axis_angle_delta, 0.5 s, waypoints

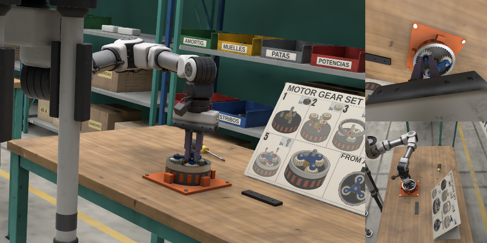R 405 -343 83, 2 1 -100, -10 100 1, 14. Base. Camera -1023 -893 464, 91 37 -19, 39 -92 9

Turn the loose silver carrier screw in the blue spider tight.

position: 0.1 0.0 0.0; rotation: -0.02 0.00 1.00 67.3
base: 0.0 0.0 0.0
